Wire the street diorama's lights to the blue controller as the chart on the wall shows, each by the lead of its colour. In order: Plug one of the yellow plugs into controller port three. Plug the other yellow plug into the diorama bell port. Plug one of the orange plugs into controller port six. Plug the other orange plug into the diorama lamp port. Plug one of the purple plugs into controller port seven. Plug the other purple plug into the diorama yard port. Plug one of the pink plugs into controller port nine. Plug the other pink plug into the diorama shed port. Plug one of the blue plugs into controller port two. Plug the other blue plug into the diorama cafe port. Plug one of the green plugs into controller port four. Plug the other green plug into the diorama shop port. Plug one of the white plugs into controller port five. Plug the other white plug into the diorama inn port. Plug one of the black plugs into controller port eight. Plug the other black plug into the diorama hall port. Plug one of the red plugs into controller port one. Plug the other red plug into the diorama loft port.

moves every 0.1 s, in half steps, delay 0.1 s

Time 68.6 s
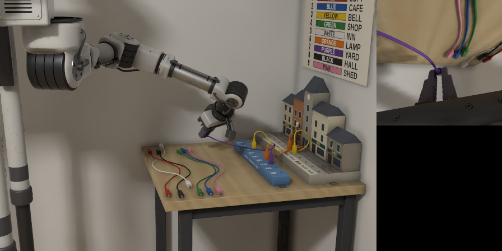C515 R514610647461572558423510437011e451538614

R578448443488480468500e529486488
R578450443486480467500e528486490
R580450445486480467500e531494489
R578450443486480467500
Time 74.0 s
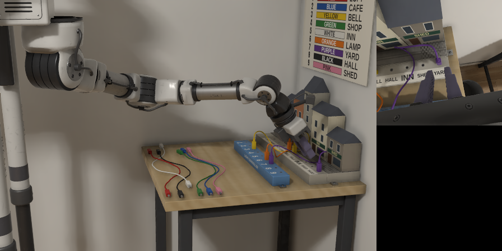C515 R584608582554583511528494404021e467565603

R436468482461470527500e492490509
R432478479461468527500e485496509
R431490481461468527500e478508507
R429498480461468527500
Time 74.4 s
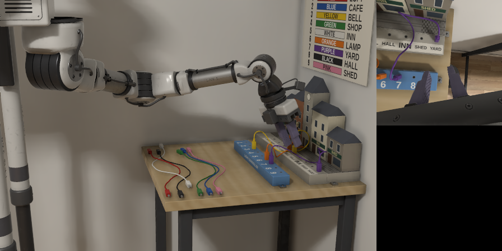C515 R571600578537593497550477417032e464564605

R431506478459470526500
R432512479459470526500
R433518478461468527500
R436520477461468527500e462538496
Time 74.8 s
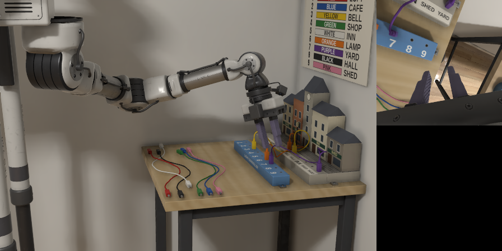C515 R556601574523595476573468439032e458570605

R438522478461470527500e458542494
R437524480461470527500e453548491
R437526480462470525500e448554485
R438526481460470524500e444556480
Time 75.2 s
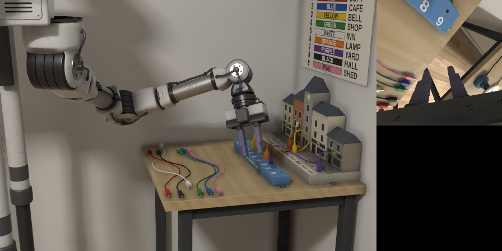C515 R542605569513588454590470468032e449579604

R441528480460470524500
R443534484461468527500
R446540484461470527500
R451542487463472524500
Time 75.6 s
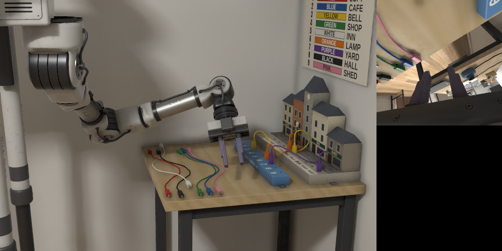C515 R530611565511573433599483498032e436592598

R462538489473478518500
R472528491482486512500
R484516495491494506500
R496506499
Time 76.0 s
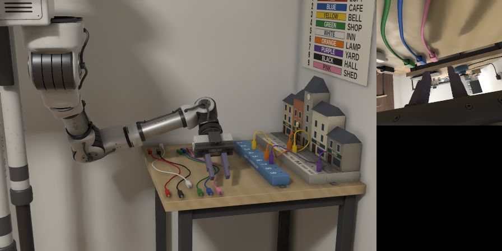C515 R521619563514560421599499516032e427603590

hold
hold
R501510498502498501487
R502518497502496501500e492502497
